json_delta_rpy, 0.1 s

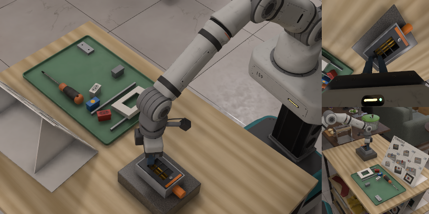R 712 49 105, 0 0 -100, 50 87 0, 16. Camera 1292 722 1320, -44 -49 -75, -79 61 6

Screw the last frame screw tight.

{"arm": {"rotation": {"roll": 0.0, "pitch": 0.0, "yaw": 11.9}}}
